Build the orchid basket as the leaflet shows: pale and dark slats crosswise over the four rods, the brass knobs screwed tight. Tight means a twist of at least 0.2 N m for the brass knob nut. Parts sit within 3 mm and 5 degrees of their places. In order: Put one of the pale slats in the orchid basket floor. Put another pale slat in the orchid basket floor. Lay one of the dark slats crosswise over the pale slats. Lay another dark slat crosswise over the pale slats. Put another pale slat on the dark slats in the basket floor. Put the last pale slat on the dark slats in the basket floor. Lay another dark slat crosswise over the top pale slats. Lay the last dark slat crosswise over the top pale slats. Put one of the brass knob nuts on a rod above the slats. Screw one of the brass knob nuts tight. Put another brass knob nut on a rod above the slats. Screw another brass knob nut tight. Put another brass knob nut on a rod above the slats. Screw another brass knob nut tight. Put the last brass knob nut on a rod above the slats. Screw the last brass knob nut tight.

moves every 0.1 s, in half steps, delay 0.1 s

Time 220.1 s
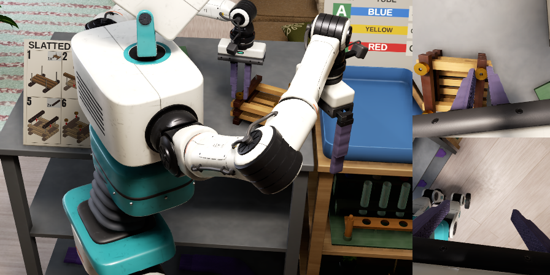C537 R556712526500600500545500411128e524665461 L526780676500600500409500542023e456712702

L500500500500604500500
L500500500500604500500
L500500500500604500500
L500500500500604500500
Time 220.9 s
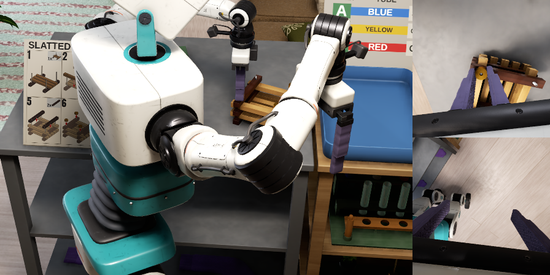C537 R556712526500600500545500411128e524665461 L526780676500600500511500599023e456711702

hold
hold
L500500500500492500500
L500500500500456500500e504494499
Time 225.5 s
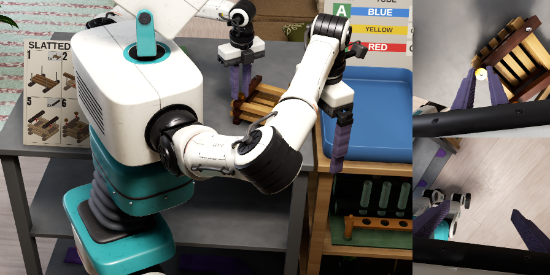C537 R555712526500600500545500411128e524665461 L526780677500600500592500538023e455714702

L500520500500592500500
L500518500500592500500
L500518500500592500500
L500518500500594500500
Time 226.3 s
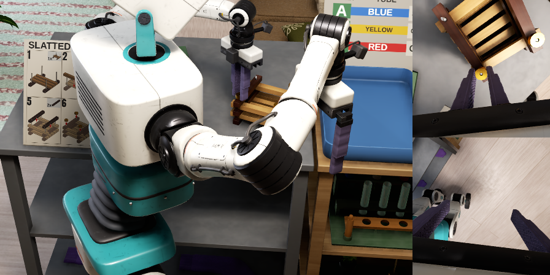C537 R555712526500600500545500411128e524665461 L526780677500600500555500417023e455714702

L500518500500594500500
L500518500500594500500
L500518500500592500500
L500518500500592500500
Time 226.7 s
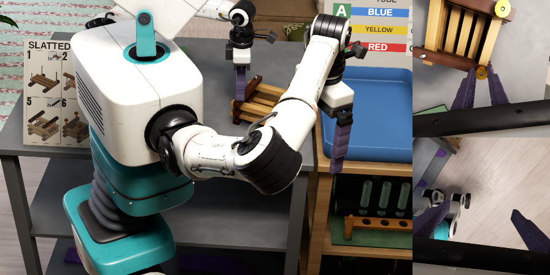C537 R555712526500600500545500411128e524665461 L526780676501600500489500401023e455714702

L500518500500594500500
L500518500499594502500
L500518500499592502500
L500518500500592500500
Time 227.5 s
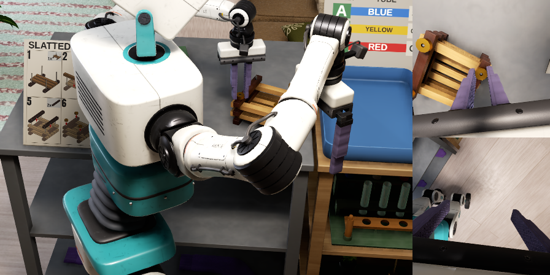C537 R555712526500600500545500411128e524665461 L526780676500600500400500501023e455713702

L500520500500574500500
L500518500499538502500
hold
L500518500
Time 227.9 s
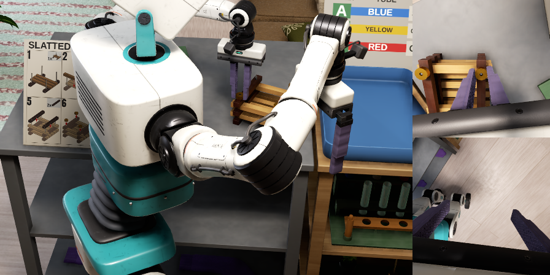C537 R555712526500600500545500411128e524665461 L526780676500600500405500532023e456713702

L500518500500504500500
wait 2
L500510500
L500504500500502500513
L500502500
hold
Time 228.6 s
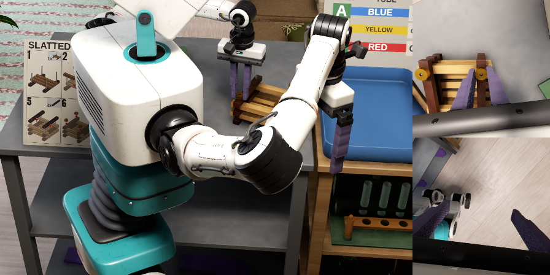C537 R556712526500600500545500411128e524665461 L526780676500600500405500533023e456713702

hold
L500500500500502500500
L500500500
hold
hold
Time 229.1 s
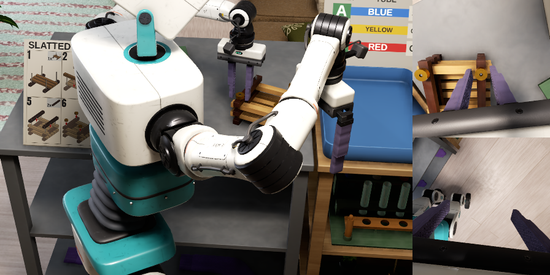C537 R556712526500600500545500411128e524665461 L526780676500600500406500534036e456713702

L499484502
L496468505500498500500
L472460524500482500500
L444464548500464500500
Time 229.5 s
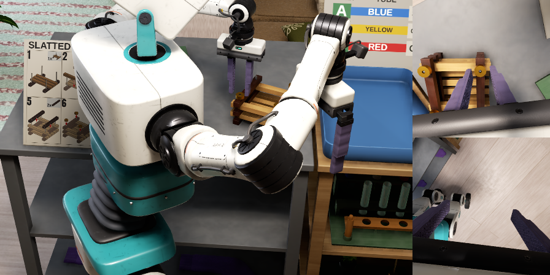C537 R556712526500600500545500411128e524665461 L525775677500600500405500532036e455712702

L425478564500452500500
L418494568500448500500
L414500567499446502500
L412500566499446502500
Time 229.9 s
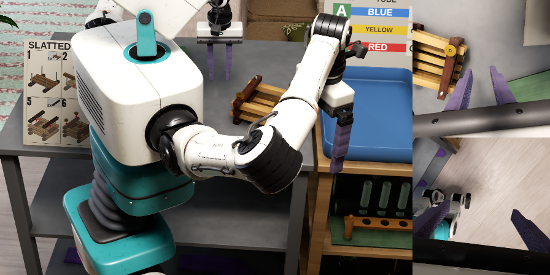C537 R556712526500600500545500411128e524665461 L509772691501600500400501496036e437709704

L407502557500446500500
L403504550500446500500
L399504542499446502500
L397504537499446502500
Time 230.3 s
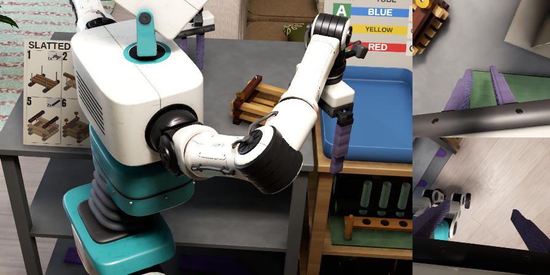C537 R556712526500600500545500411128e524665461 L488772703501600500410501456036e415706701

L395504530499446502500e407484457
L394504523500446500500e410486448
L391504518502446501500
L390504515501446503500
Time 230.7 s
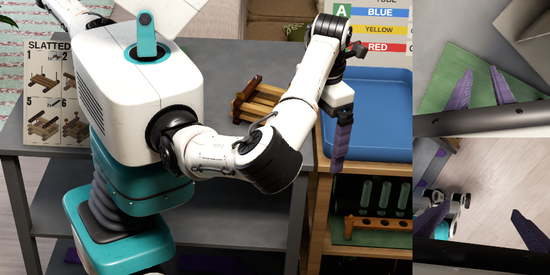C537 R556712526500600500545500411128e524665461 L465773709501600500436500423036e395703691

L391506513499446502500
L393506514500446500500e436486430
L391506513500446500500e443490428
L393504514500446500500e450490428
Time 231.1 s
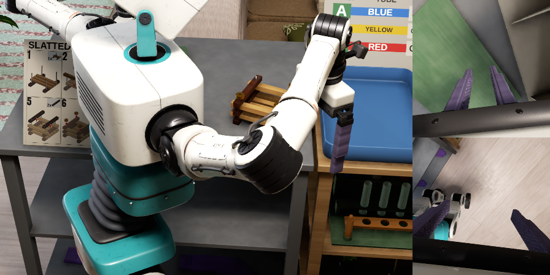C537 R556712526500600500545500411128e524665461 L441774712500600500472501404036e378698676

L391508511499446502500e460488434
L393512508499446502500e466492436
L398526495499448502500e468496435
L410540478500450500500e474498437
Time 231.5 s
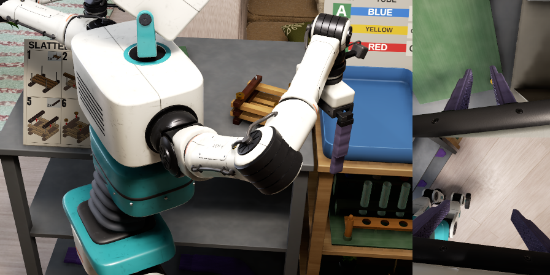C537 R556712526500600500545500411128e524665461 L418776714500600500513500401036e369696661

L440550467500456500500e482500451
L465550462499466502500e485504460
L484536469499482502500
L492522480
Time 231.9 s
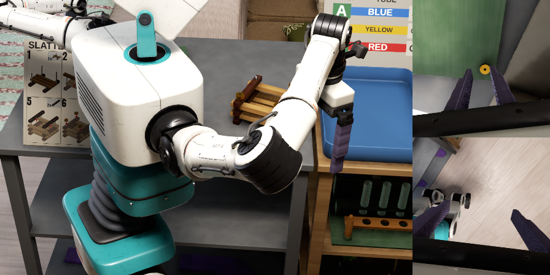C537 R556712526500600500545500411128e524665461 L406787707500600499542499409036e364697650

L497510490
hold
hold
hold
L500510500
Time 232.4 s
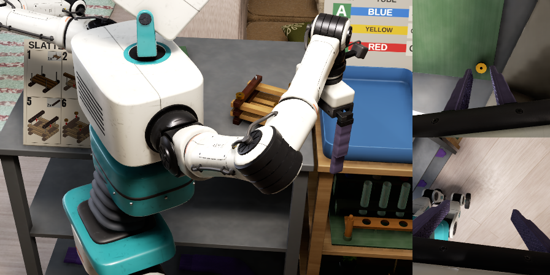C537 R556712526500600500545500411128e524665461 L405788705500600500542500409036e364697648

L498522499
L500534500
L500538500
L500530500
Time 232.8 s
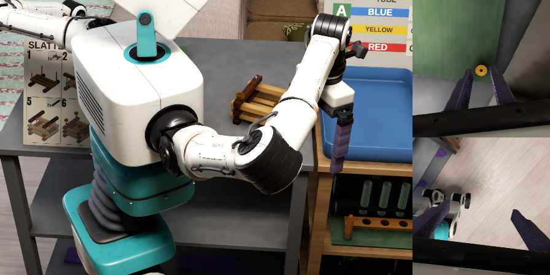C537 R556712526500600500545500411128e524665461 L405794705500600499542499409036e364698649

L500520500e499512502
hold
L500502500
hold
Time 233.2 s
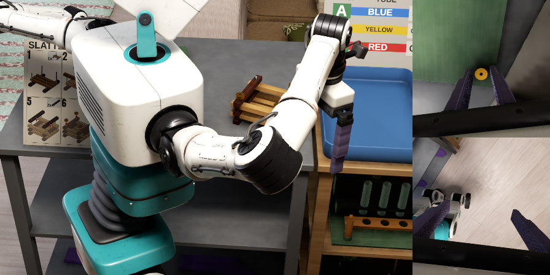C537 R556712526500600500545500411128e524665461 L405798705500600500542500409036e364700650

L500500500502500501464
hold
L500500500500500500500
hold
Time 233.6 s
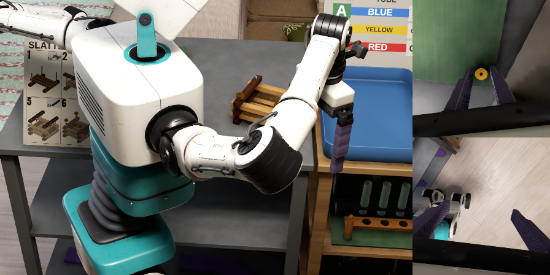C537 R556712526500600500545500411128e524665461 L405798705500600500542500409036e364700650

hold
hold
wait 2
L500484500
L501462503
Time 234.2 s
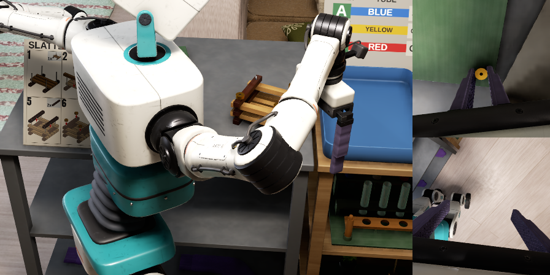C537 R556712526500600500545500411128e524665461 L405798705500600500542500409025e364700650

L509438516500498500500
L519422535500494500500e506490517
L535416545498476499500
L549422546498458499500
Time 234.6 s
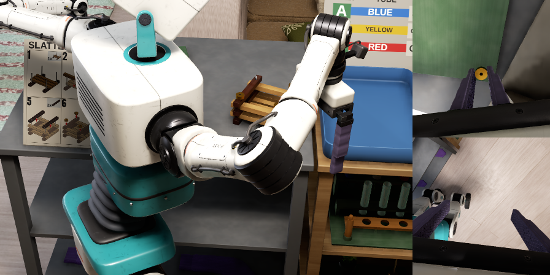C537 R556712526500600500545500411128e524665461 L407785709500600500544500410025e365697651

L572442531500450500500
L593464515500448500500e530496562
L606482500500448500500e534508565
L610494491500446500500
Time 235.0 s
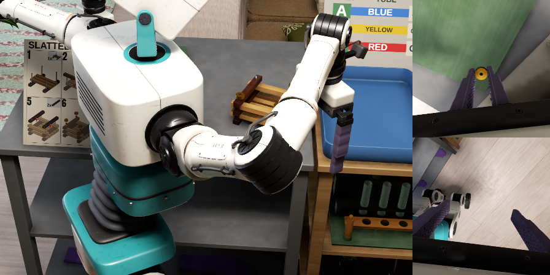C537 R556713526500600500545500411128e524665461 L422772716500600500572500430025e370695663

L610500489500446500500
L609500489500448500500
L609500487501448498500
L609500487501446498500
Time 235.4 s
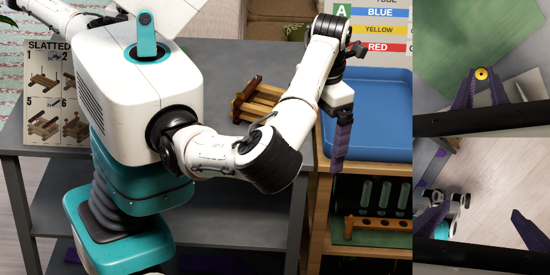C537 R556712526500600500545500411128e524665461 L446771714499600500593501464025e381697678

L609500487501446498500
L609500489500446500500
L609500489500446500500
L609500487500448500500
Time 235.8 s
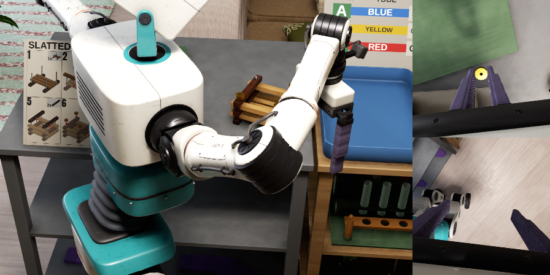C537 R556712526500600500545500411128e524665461 L470771711500600500600500503025e397701693

L609500487501448498500
L609500489501446498500
L609500489501446498500e604516525
L609500489502448501500e609512516
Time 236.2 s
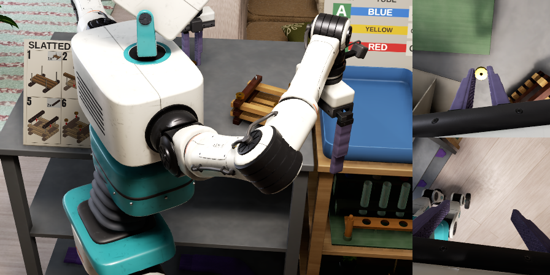C537 R556712526500600500545500411128e524665461 L494771708500600499591500542025e419708702

L610498489503448499500
L609500489501448498500
L608498490501448498500
L606500490501448498500
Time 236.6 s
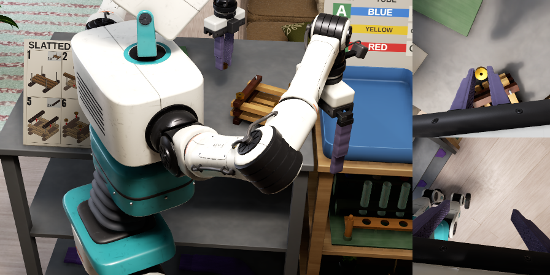C537 R556712526500600500545500411128e524665461 L518771705499600500568501574025e443711704

L591506491501456498500
L570512494503464499500
L544518497503476499500
L520520499501490498500
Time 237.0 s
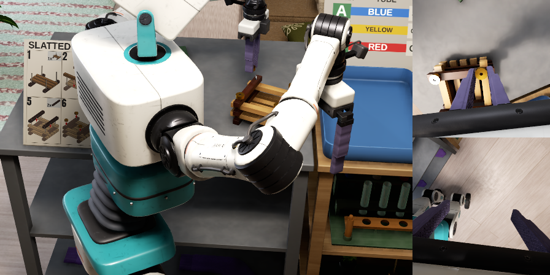C537 R556712526500600500545500411128e524665461 L537773703499600500540501592025e463713700

hold
L499504502
L499500502500498500500
L500500500
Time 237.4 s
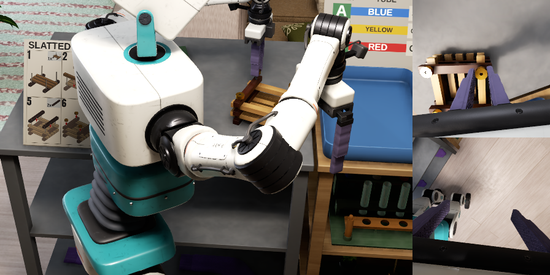C537 R556712526500600500545500411128e524665461 L540775703500600500535500594025e465714699

L501500498500500500500
hold
L500504500
L498508499
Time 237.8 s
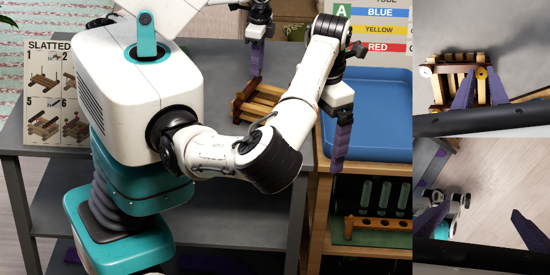C537 R556712526500600500545500411128e524665461 L540775703500600500535500594025e465714699

L498510499
L499508502
L501508503
L500510500
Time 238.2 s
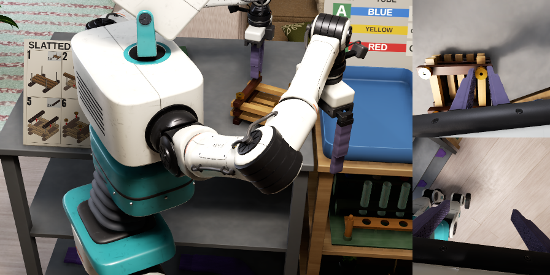C537 R556712526500600500545500411128e524665461 L540777703500600500535500594025e465715699

L501510498
L500508500
hold
hold
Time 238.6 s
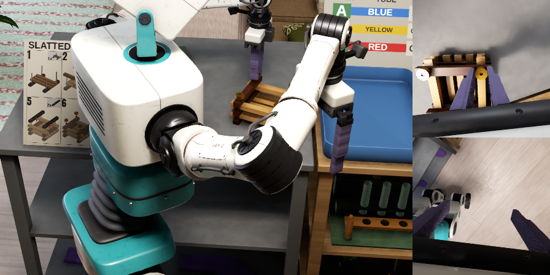C537 R556712526500600500545500411128e524665461 L540779703500600500535500594025e465715699

L500506500500544500500
L500506500500590500500
L500506500500608500500
L500506500500608500500
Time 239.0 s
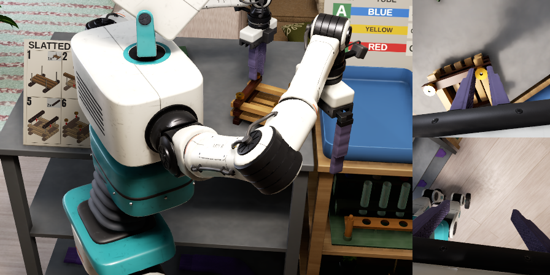C537 R556712526500600500545500411128e524665461 L540779703500600500570500571025e465715699

L500506500500608500500
L500506500500608500500
L500506500500608500500
L500506500500608500500
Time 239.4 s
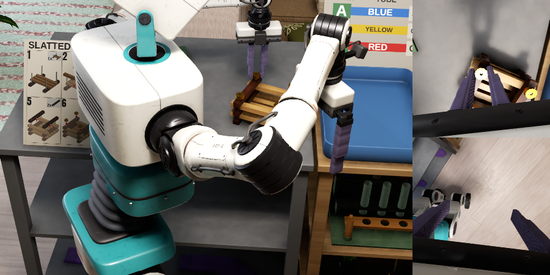C537 R556712526500600500545500411128e524665461 L540779703500600500600500499025e465715699

L500506500500608500500
L500506500500608500500
L500506500500608500500
L500506500500610500500
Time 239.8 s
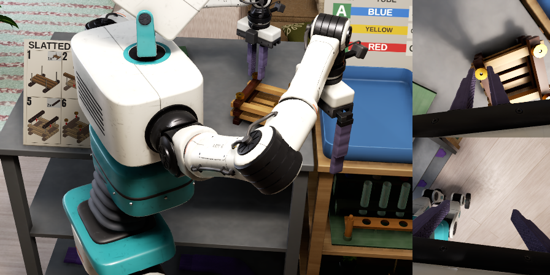C537 R556712526500600500545500411128e524665461 L540779703500600500569500428025e465714699

L500506500500610500500e499490502
L500506500500608500500
L500506500500608500500
L500506500500608500500
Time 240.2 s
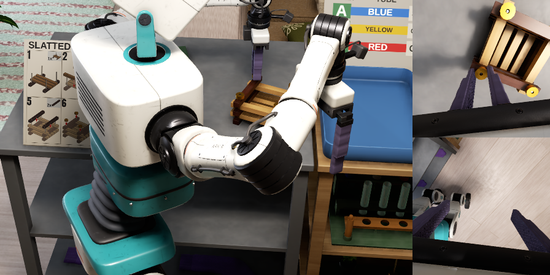C537 R556712526500600500545500411128e524665461 L540779703500600500495500400025e465712699

L500506500500608500500
L500506500500608500500
L500506500500610500500
L500506500500610500500
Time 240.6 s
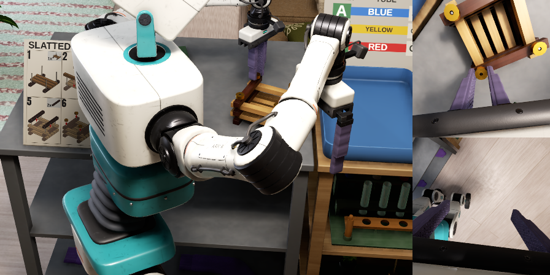C537 R556712526500600500545500411128e524665461 L540779703500600500425500434025e465712699

L500506500500608500500
L500506500500608500500
L500506500500608500500
L500506500500608500500
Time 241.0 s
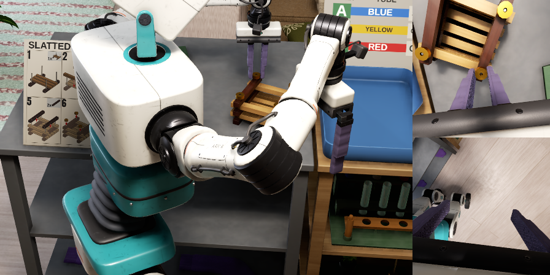C537 R556712526500600500545500411128e524665461 L540779703500600500400500509025e465712699

L500506500500608500500
L500506500500608500500
L500506500500608500500
L500506500500602500510
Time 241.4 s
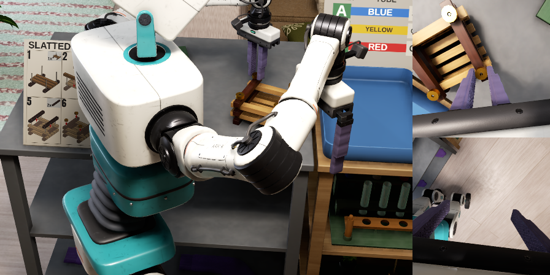C537 R556712526500600500545500411128e524665461 L540779703500600500437500578025e465712699

L500506500500564500509
L500506500500524500500
hold
hold
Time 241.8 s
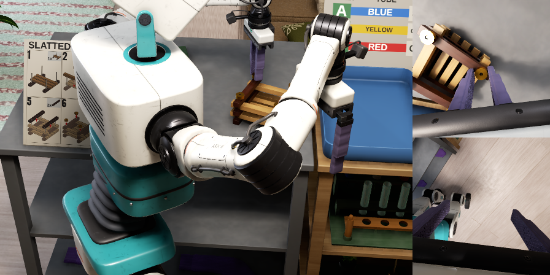C537 R556712526500600500545500411128e524665461 L540779703500600500471500596034e465712699

hold
L500500500500492500500
L500500500500456500500
L500500500500416500500
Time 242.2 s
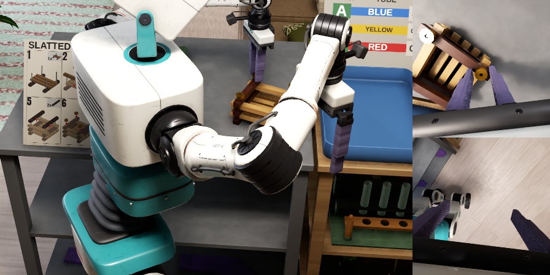C537 R556712526500600500545500411128e524665461 L540780703500600500465500594034e465712699

L500500500500396500500e502492501
L500500500500392500500
L500498500500392500500
L500500500500392500500
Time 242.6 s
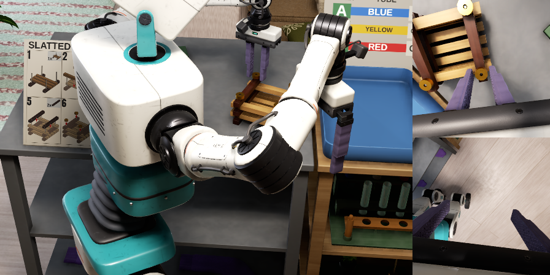C537 R556712526500600500545500411128e524665461 L540780703500600500410500543034e465711699

L500500500500392500500
L500500500500392500500
L500498500500394500500
L500498500500394500500
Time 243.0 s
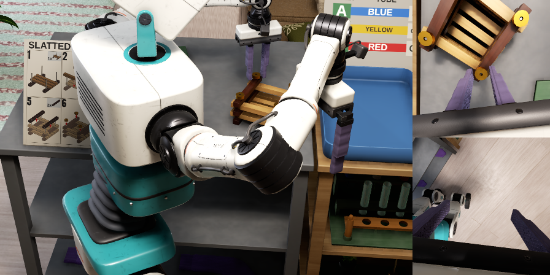C537 R556712526500600500545500411128e524665461 L540779703500600500407500464034e465712699

L500500500500392500500
L500500500500392500500
L500500500500392500500
L500500500500392500500
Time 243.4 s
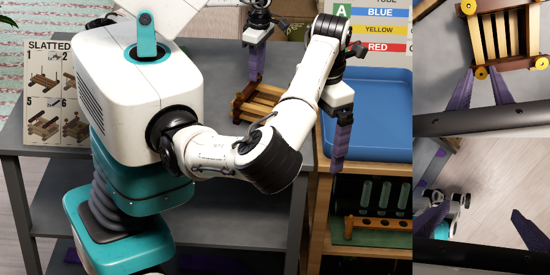C537 R556712526500600500545500411128e524665461 L540779703500600500462500408034e465713699

L500500500500392500500
L500500500500392500500
L500498500500394500500
L500498500500394500500
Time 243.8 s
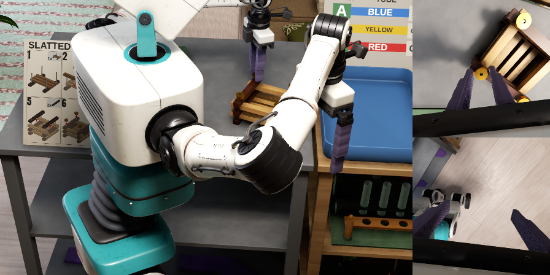C537 R556712526500600500545500411128e524665461 L540779703500600500541500409034e465713699

L500500500500392500500
L500500500502392501500
L500500500502392501500e500496500
L500500500500392500500
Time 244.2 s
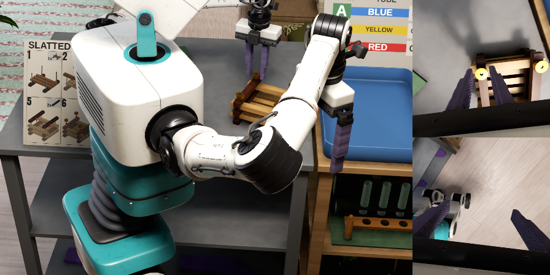C537 R556712526500600500545500411128e524665461 L540779703500600500594500466034e465714699

L500498500500392500500
L500500500500392500500
L500500500500394500500
L500500500500400500500
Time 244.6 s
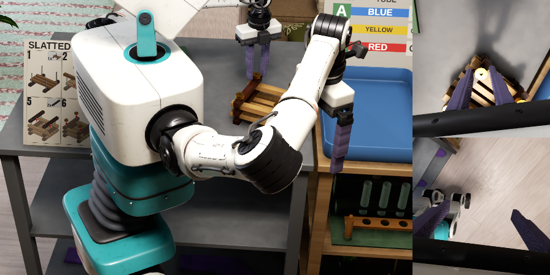C537 R556712526500600500545500411128e524665461 L540779703500600500589500545034e465714699

L500500500500438500500
L500500500500478500500
hold
L500500500500500500467
